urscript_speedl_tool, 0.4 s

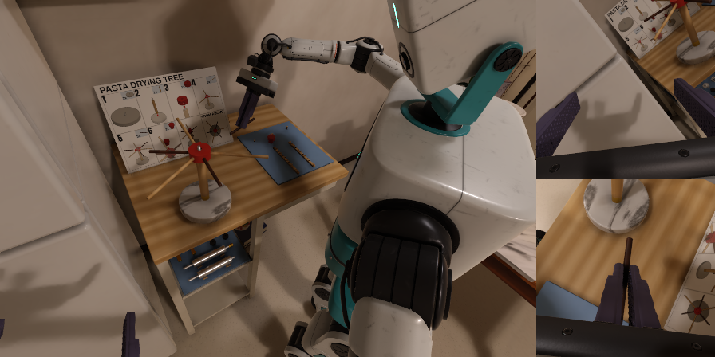R -45 523 758, -31 86 -41, -79 0 61, 8. L -221 398 96, -38 33 87, 88 43 21, 128. Base. Camera 716, 6 72 69, 100 -9 0

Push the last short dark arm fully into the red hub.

speedl(in_tool([0.209, -0.036, 0.031, 0.17, -0.01, -0.28]), a=5) # right
rq_move(255) # right
speedl(in_tool([0.000, 0.000, 0.000, 0.00, 0.00, 0.00]), a=5) # left
rq_move(0) # left
set_base([0.000, 0.000, 0.000])
